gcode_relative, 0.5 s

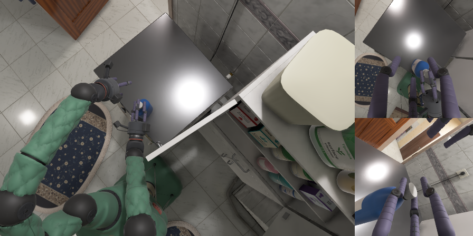R 450 389 1084, 69 72 -8, 6 6 100, 36. L 444 472 1178, 42 11 -90, 83 -44 34, 66. Camera 470 139 2086, 7 8 -99, 76 -65 0

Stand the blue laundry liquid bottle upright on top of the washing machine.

T1 G91 G1 X0.0 Y0.0 Z0.0 A0.0 B0.0 C0.0 S0.3
T2 G91 G1 X-2.5 Y3.1 Z-10.0 A6.4 B3.6 C-1.3 S65.9
